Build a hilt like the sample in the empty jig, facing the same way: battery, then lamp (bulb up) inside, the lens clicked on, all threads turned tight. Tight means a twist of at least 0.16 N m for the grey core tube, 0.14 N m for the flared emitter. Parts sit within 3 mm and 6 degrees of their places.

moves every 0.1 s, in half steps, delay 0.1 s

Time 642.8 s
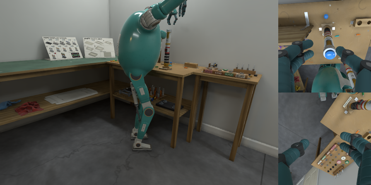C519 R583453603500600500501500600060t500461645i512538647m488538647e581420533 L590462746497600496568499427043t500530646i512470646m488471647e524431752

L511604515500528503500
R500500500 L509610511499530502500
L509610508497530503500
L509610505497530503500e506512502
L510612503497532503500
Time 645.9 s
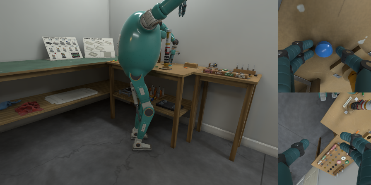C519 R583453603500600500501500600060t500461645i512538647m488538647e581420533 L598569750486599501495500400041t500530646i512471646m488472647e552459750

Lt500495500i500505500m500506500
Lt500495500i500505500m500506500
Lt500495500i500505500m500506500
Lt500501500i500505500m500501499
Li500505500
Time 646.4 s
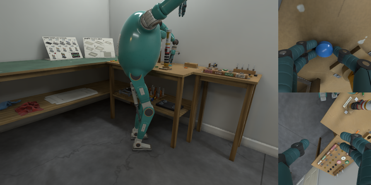C519 R583453603500600500501500600060t500461645i512538647m488538647e581420533 L598568750486599501495500400028t500524646i512478646m488478648e552459750

Lt500494498i500502499m500506498
Lt500484495i500506498m500512497
Lt500481493i500509496m500514496
Lt500483494
L500496500i500510496
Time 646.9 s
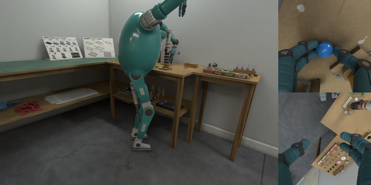C519 R583453603500600500501500600060t500461645i512538647m488538647e581420533 L598569750486599501495500400025t500522645i512480646m488479647e552459750

L500476500i500511496m500515495
L500452500t500483494e485470503
L500422500500496500500e472456505
L500402497498490499500i500512496m500516495e461452509
L500392497500484497500t500482493e454454511
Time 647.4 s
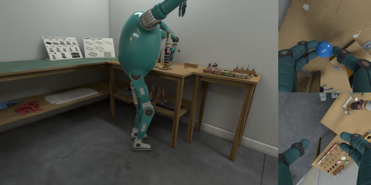C519 R583453603500600500501500600060t500461645i512538647m488538647e581420533 L598559750486599501496500400025t500522645i512480646m488479647e549454751

L500392497500480497500t500480492i500514495m500518494e454456508
L502390494500476497500t500479491i500515495m500519493
L502390491501474496500
L505392488501474496500
L506394487500476497500
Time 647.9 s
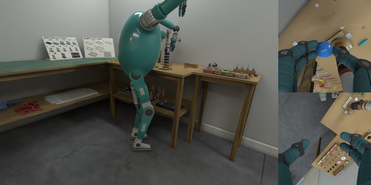C519 R583453603500600500501500600060t500461645i512538647m488538647e581420533 L598530748490599498515500401024t500522645i512481646m488479647e536443754

L507394480500476497500
L509394474503474497500
L512400463503474497500
L517406452501474496500e509468486
L523418438501476496500e522464480
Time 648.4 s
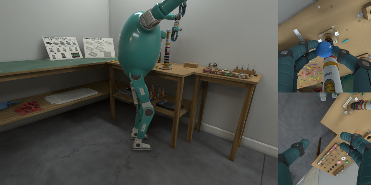C519 R583453603500600500501500600060t500461645i512538647m488538647e581420533 L601502742494600498537500407024t500521645i512481646m488479647e531437753

L527426424503476497500e530462473
L527436418503474497500e537466471
L524436416501474496500e531464469
L511438415501476496500
L495440415503478497500
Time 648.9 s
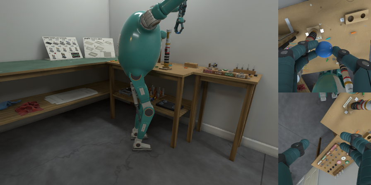C519 R583453603500600500501500600060t500461645i512538647m488538647e581420533 L607482723498600499558500418024t500521645i512481646m488479647e538427746

L481450411501482498500
L473462414501486498500
L475474430e498476480
L480484449e500480484
L488492474
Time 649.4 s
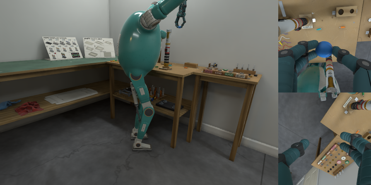C519 R583453603500600500501500600060t500461645i512538647m488538647e581420533 L603470701500600501569501428024t500521645i512481646m488479647e541419739

hold
hold
hold
B495499500
B483495501
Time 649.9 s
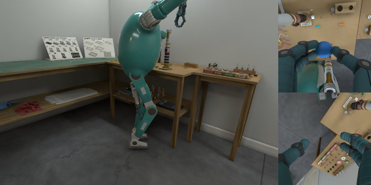C519 R583453603500600500501500600060t500461645i512538647m488538647e581420533 L601469698500600500569501427024t500521645i512481646m488479647e541418738

B470491501
B461489501
B464490501
B476493501
hold
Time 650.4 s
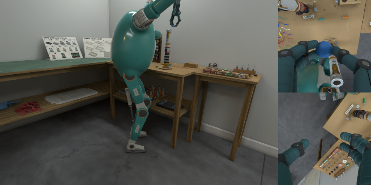C519 R568453597501600500501500600060t500461645i512538647m488538647e567420527 L586468692500600500569500428024t500521645i512481646m488479647e526418733

L519510506499498502500
hold
L497498500
hold
hold
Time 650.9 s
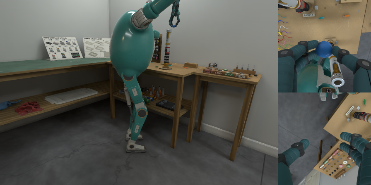C519 R568453597500600500501500600060t500461645i512538647m488538647e566420527 L586469692500600500570500428024t500521645i512481646m488479647e524418732

hold
hold
hold
hold
R498500499 L488498477499504502500
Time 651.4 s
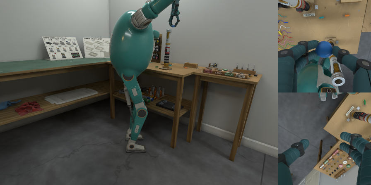C519 R567453597500600500501500600060t500461645i512538647m488538647e566420527 L585469692500600500570500428024t500521645i512481646m488479647e524418732

L481500455497508503500
L472498431496520505500
L465494418495530506500
L458494410494534508500
L460496408494536510500e522476461
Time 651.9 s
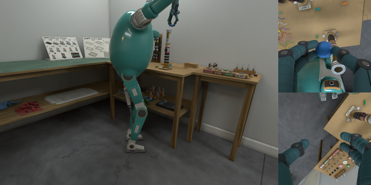C519 R567453596500600500501500600060t500461645i512538647m488538647e565420526 L579468678497600498559500420024t500521645i512481646m488479647e526416729

L461500412494534510500
L465504421494530510500
L474518444496520507500
L486528467499510504500
L495520488
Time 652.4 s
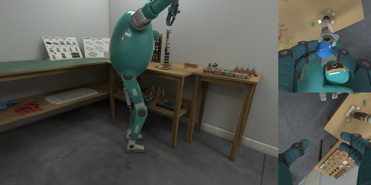C519 R567453596500600500501500600060t500461645i512538647m488538647e566420527 L569469657488599496535500406024t500521645i512481646m488479647e533412720

hold
L500500500
hold
E501498
E506487
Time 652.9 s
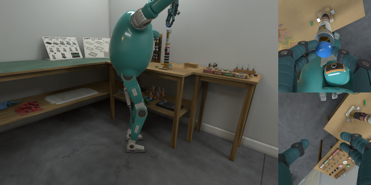C519 R567453596500600500501500600060t500461645i512538647m488538647e566420527 L568472655487599496534500406024t500521645i512481646m488479647e534412719

E512472
Lt500480492i500516494 E515464
E512471
hold
hold
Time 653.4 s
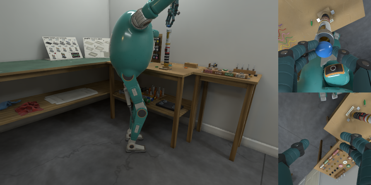C519 R567453596500600500501500600060t500461645i512538647m488538647e566420527 L569472655487599496534500406024t500522645i512481646m488479647e534412719

hold
hold
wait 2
L501512501t500481493i500515495m500518494
L503522503t500483494i500513495m500516494
L503526503t500484495i500512496m500515495
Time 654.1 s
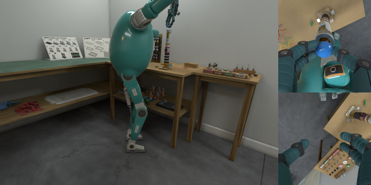C519 R567453596500600500501500600060t500461645i512538647m488538647e566420527 L569473656487599496534500406024t500522645i512481646m488480647e535412719

L501520501t500485495i500511496
L500512500t500485495m500513496
Lt500489496i500508497m500510497
Lt500496499i500502500m500503499
Lt500501500i500499501m500499500
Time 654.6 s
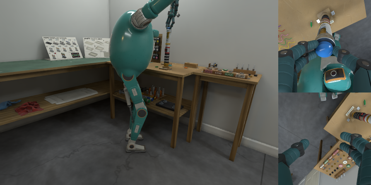C519 R567453596500600500501500600060t500461645i512538647m488538647e566420526 L569476656487599496534500406025t500523645i512481645m488480647e536413720

Lt500502500i500497501m500498500
Lt500503500i500496501m500497500
Lt500503500i500495501m500496500
Li500495501
Li500495501
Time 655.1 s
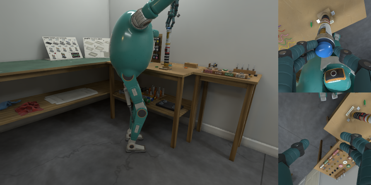C519 R567453596500600500501500600060t500461645i512538647m488538647e566421527 L569477656487599496534500406033t500527646i512479645m488475647e536413720

Li500495501
L497498500500502494500i500495501
L497492500503502489500i500495501
L499488499505500483500m500499500
L497484497505498483500i500500501e480482495
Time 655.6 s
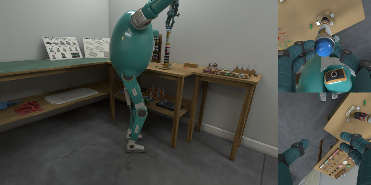C519 R567453597500600500501500600060t500461645i512538647m488538647e566421527 L569476656492600497533500406037t500527646i512473646m488474647e534413720

R500500500 L497482500504500487500e482484496
L497482503i500501500
L500492503501500499500
L501496501
hold
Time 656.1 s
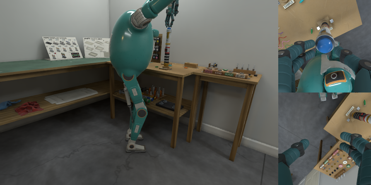C519 R567453597500600500501500600060t500461645i512538647m488538647e565420526 L569472656500600500534500406037t500527646i512474647m488473647e531410720

Lt500495500i500504500m500505500
L499500499t500494500i500505500m500506500
Lm500506500
Lt500494500i500505500m500506500
Lt500494500i500505500m500506500
